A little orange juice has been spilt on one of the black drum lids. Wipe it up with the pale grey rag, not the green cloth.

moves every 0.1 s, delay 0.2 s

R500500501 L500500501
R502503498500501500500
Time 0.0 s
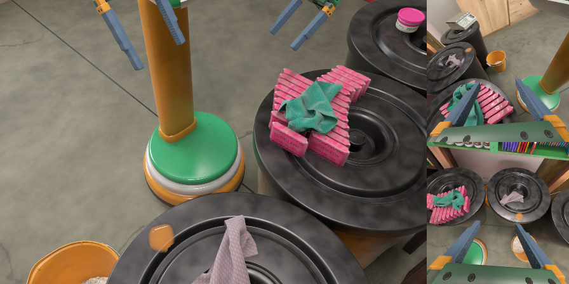C552 R475599370542582462431501428080e406575401 L536632425436563457458517589080e562618494

R506507492501503500500
R512514483501507501500
R518522475502511502500
R523528469502513502500
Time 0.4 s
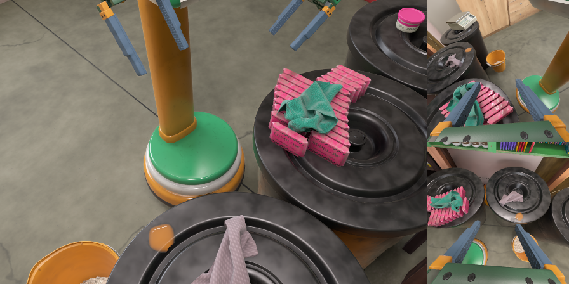C552 R477603366539583461427502431080e409575396 L536632425436563457458517589080e562618494

R525531467502514501500
R525533466502515501500
R524534467502515501500
R523535467502514502500
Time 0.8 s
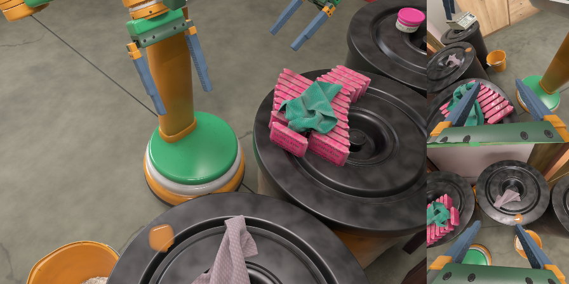C552 R487616352528586459415503447080e423582381 L536632425436564457458517589080e562618494

R523535467501514502500
R523536468501514501500
R522537468501514501500
R521536469501513501500
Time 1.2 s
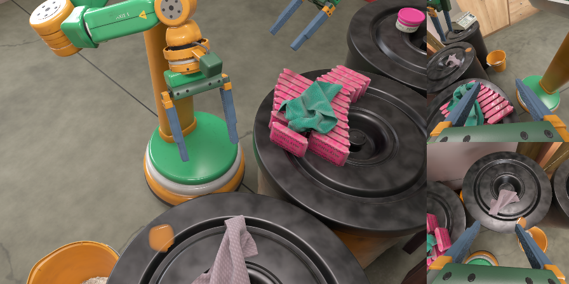C552 R497631338517589458406502465080e439591375 L536632425436564457458517589080e562618494

R520535471501512501500
R517528477501509501500
R512520484500507501500
R506511491
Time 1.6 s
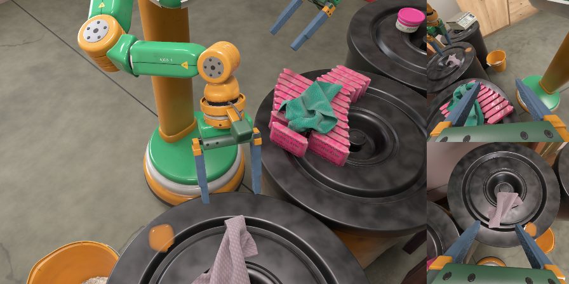C552 R506646326508591460402500482080e456597374 L537632425436564457458517589080e562618494

hold
R500500500
hold
hold
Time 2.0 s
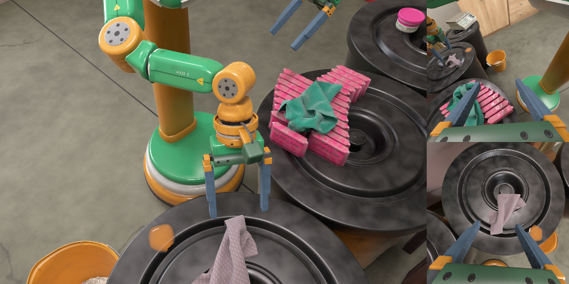C552 R507649323506591459401500485080e460597374 L536632425436563457458517589080e562618494

R500503500
R500509498
R500519496
R500528494
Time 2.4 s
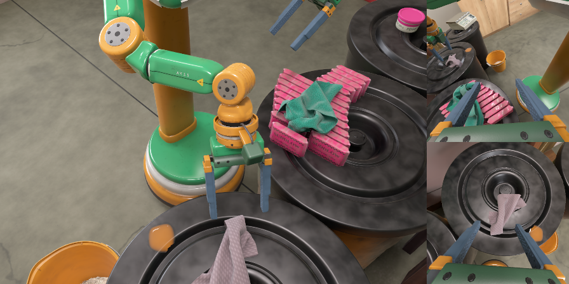C552 R508650323506591459401500485080e461598375 L536632425436563457458517589080e562618494

R500532493
R500533494
R500529495
R500523497499500500460
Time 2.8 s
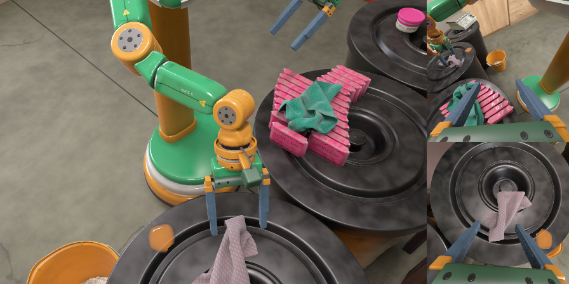C552 R508664320506591459401500485080e465602377 L536632425436563457458517589080e562618494

R500514498499500500460
R499506499499500500460
R499501501500500500490
R499500501500500500490
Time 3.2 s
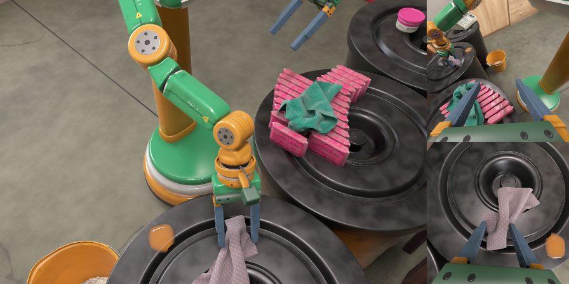C552 R508671318506591459401500485034e470604379 L536632425436563457458517589080e562618494

R500500501500500499490
R500500501500500499490
R499500502500500500490
R499499502500500500490
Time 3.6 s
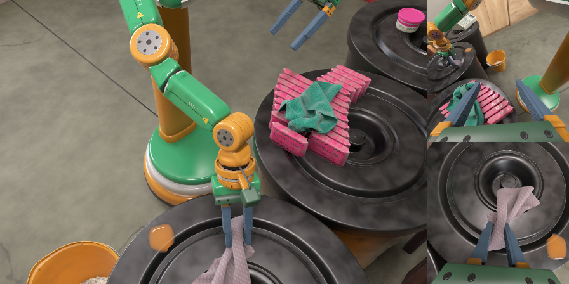C552 R508671318506591459401500485023e470604379 L536632425436563457458517589080e562618494

R499499501500500500492
R499499501500500500494
hold
hold
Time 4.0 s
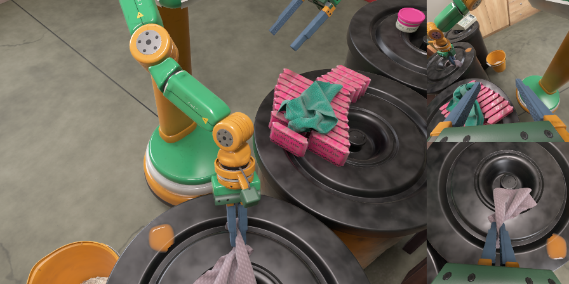C552 R508671318506591459401500485005e471604379 L536632425436563457458517589080e562618494

hold
hold
hold
R498499503
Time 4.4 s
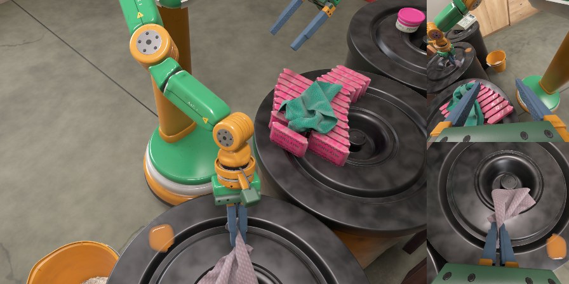C552 R508671318506591459401500485005e471604379 L536632425436563457458517589080e562618494

hold
hold
hold
R499493503
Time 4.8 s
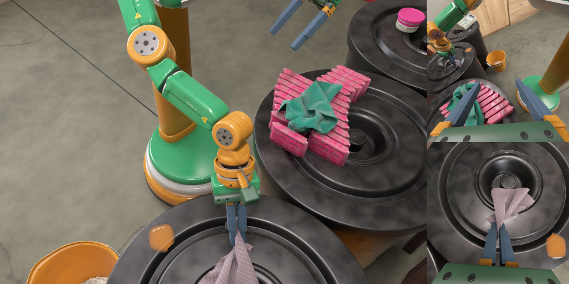C552 R508671318506591459401500485005e469604379 L536632425436563457458517589080e562618494

R499485504
R498474506
R495466508
R486463512
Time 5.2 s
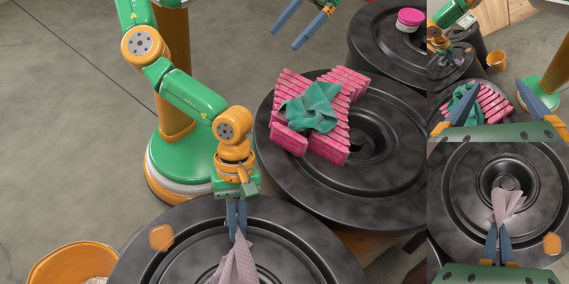C552 R508665320506591459401500485005e465603377 L536632425435563457458517589080e562618494

R477465515e465487492
R466475517501501500500
R458485517503501501500
R454492517
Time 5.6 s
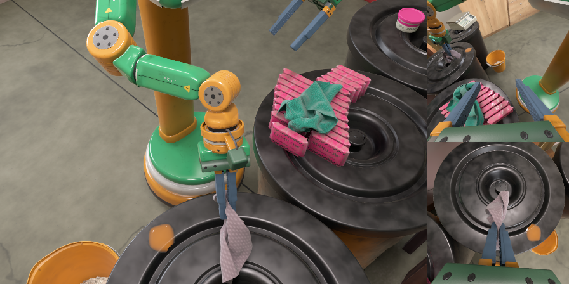C552 R499651325506591458401500485005e450598374 L536632425435563457458517589080e562618494

R454496517503500501500
R457497517
R462497515503500501500
R471498512
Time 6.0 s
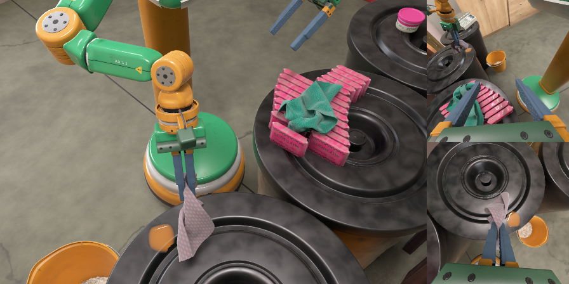C552 R480649332506592461401500485005e431593378 L536632425435563457458517589080e562618494

R480499508
R489500504
R496500502
hold
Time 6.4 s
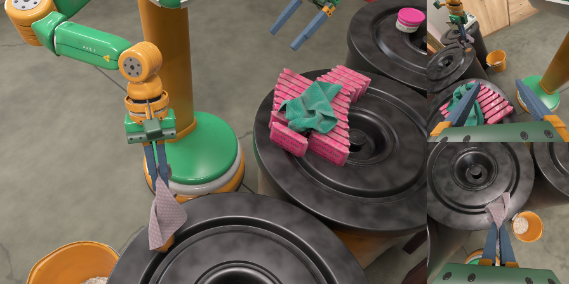C552 R471648335506593462401500485005e423588382 L536632425435563457458517589080e562618494

hold
R500499501
hold
hold
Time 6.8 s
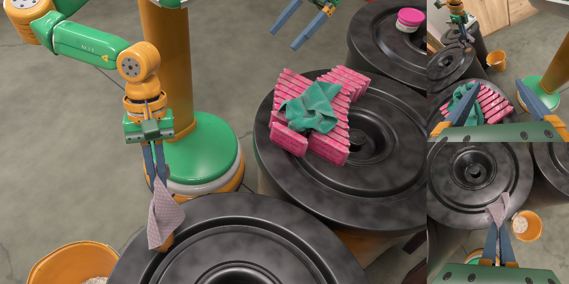C552 R471648335505593463401500485005e423588382 L536632425436563457458517589080e562618494

R501499500
hold
R500500501
hold
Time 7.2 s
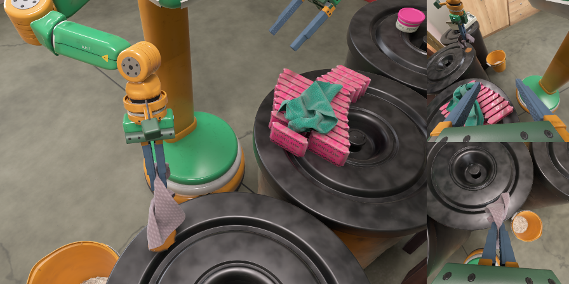C552 R471648335505593463401500485005e423588381 L536632425436563457458517589080e562618494

hold
hold
hold
hold
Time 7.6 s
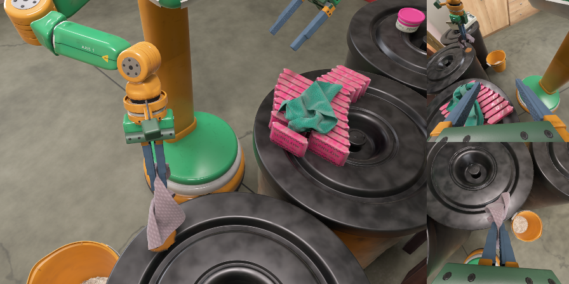C552 R471648335505593463401500485005e423588382 L536632425436563457458517589080e562618494

hold
hold
hold
hold
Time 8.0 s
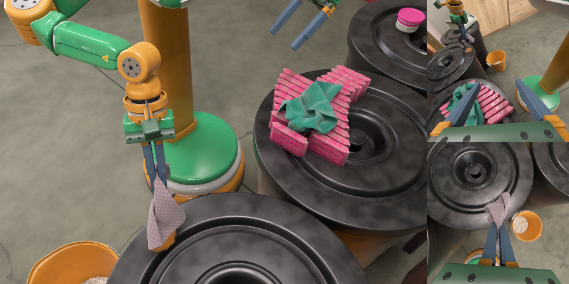C552 R471648335505593463401500485005e423588382 L536632425436563457458517589080e562618494

hold
hold
hold
R500506497
